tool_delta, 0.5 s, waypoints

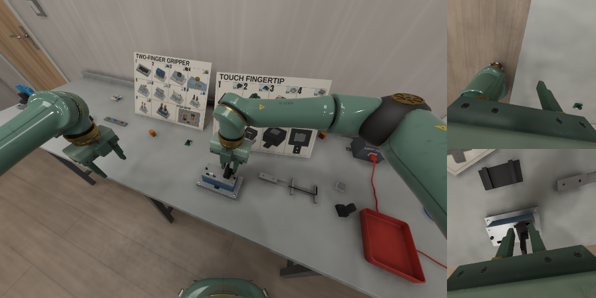R 20 412 290, -1 100 0, 93 1 -36, 29. L -361 401 290, 0 100 0, 38 0 92, 66. Base. Head 0 48. Camera 504, 0 75 67, 100 0 0

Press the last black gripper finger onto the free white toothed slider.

R505571432500499500511 L499500500500499499500 B500500500 E500500
